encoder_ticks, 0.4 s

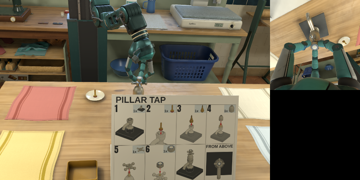R joints -17 32 85 10 -78 166, 577 177 219, 0 0 -100, -83 -55 0, 23, tips 0 -22 152, 16 9 152, -16 9 152. Torso joints 818. Base. Camera 1394 -32 716, -81 19 -55, 19 98 7
1849,2414,3012,2167,1156,3932,23,0,-22,152,16,9,152,-16,9,152,818,0,0,2048

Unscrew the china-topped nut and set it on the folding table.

1889,2447,2948,2370,1077,3613,5,0,-11,147,4,2,146,-4,2,145,818,0,0,2048
